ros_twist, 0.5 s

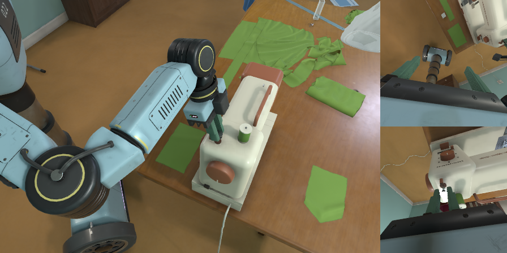R 513 -364 327, 22 -23 -95, 71 70 -1, 18. L 420 -35 560, 0 0 -100, 0 -100 0, 110. Camera 343 -701 834, 18 58 -79, 95 -32 -2

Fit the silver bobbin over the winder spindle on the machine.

right_twist: {linear: {x: -0.001, y: 0.001, z: -0.014}, angular: {x: 0.00, y: 0.00, z: 0.00}}
right_gripper: {position: 0.000}
left_twist: {linear: {x: 0.000, y: 0.000, z: 0.000}, angular: {x: 0.00, y: 0.00, z: 0.00}}
left_gripper: {position: 0.110}
